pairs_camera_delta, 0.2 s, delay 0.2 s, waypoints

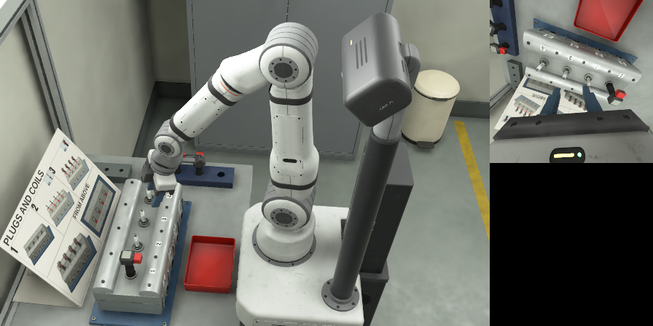R -236 82 1418, -31 62 72, 30 78 -54, 44. Base. Camera 1341, 2 -70 -71

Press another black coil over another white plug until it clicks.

position x=+26 y=-80 z=+94 rotation rx=+14.4 ry=-13.5 rz=-19.3 | base forward=+1 left=+0 turn_left=+0.0
